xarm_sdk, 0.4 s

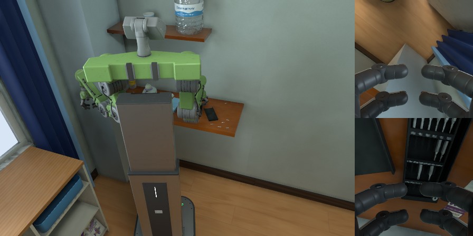R 549 -278 961, 29 -3 -96, -5 100 -4, 13, tips 18 -15 130, 18 15 131, -18 15 130, -18 -15 130. L 369 484 1069, 1 0 -100, -34 94 0, 14, tips 18 15 131, 18 -14 130, -18 -14 130, -18 15 130. Base. Camera -1094 -211 2093, 79 5 -61, 3 -100 -4
right.set_servo_cartesian([548.9, -278.3, 961.5, -177.4, 16.8, -176.6])
right.set_gripper_position(89)
right.move_thumb(18.4, -14.5, 130.3)
right.move_index(18.4, 14.6, 130.6)
right.move_middle(-18.4, 14.6, 130.1)
right.move_ring(-18.4, -14.8, 130.3)
left.set_servo_cartesian([368.7, 484.5, 1069.1, -179.8, 0.3, -160.2])
left.set_gripper_position(94)
left.move_thumb(18.4, 15.4, 130.7)
left.move_index(18.4, -14.5, 130.2)
left.move_middle(-18.4, -14.5, 130.2)
left.move_ring(-18.4, 14.5, 130.2)
base.move(0.0, 0.0, 0.0)

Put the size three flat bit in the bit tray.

right.set_servo_cartesian([453.2, -326.2, 964.6, -175.1, 8.3, -154.5])
right.set_gripper_position(93)
right.move_thumb(18.4, -14.4, 130.3)
right.move_index(18.4, 14.5, 130.6)
left.set_servo_cartesian([367.6, 484.2, 1069.6, -179.8, 0.4, -160.2])
left.set_gripper_position(95)
left.move_thumb(18.4, 15.7, 130.0)
left.move_index(18.4, -14.7, 130.3)
left.move_middle(-18.4, -14.7, 130.3)
left.move_ring(-18.4, 14.8, 130.3)
base.move(0.1, -0.1, 0.0)
